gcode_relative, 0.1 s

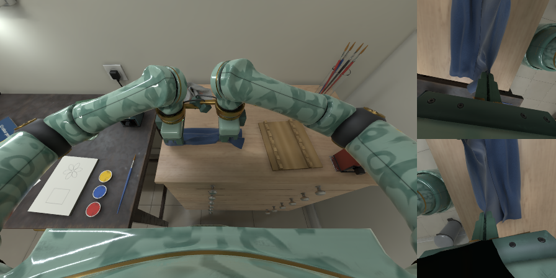R 406 -50 927, -1 0 -100, 100 0 -1, 2. L 402 91 919, 0 0 -100, -100 0 0, 2. Base. Head 0 58. Camera 143 0 1340, 53 0 -85, 0 -100 0

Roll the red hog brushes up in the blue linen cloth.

T1 G91 G1 X1.2 Y0.1 Z2.2 A0.0 B0.0 C0.0 S2.7
T2 G91 G1 X2.3 Y-0.1 Z2.5 A0.0 B0.0 C0.0 S2.8
